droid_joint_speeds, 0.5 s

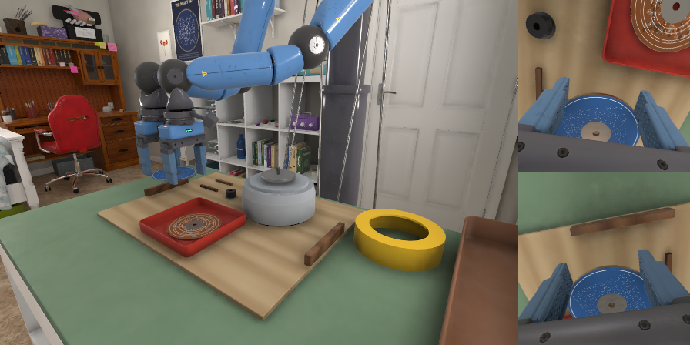R joints -3 18 79 -1 -97 -89, 545 -197 92, 0 -2 -100, -100 -4 0, 77. L joints -34 36 50 -1 -86 -54, 541 -89 90, -1 2 -100, 100 4 -1, 76. Torso joints 785. Base. Camera 905 463 295, -71 -63 -31, -65 76 -2

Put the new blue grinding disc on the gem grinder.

[0.00, 0.00, -0.02, 0.00, 0.02, 0.00, 0.19, 0.00, 0.01, -0.03, 0.00, 0.02, 0.00, 0.19, 0.053, 0.000, 0.000, 0.000]
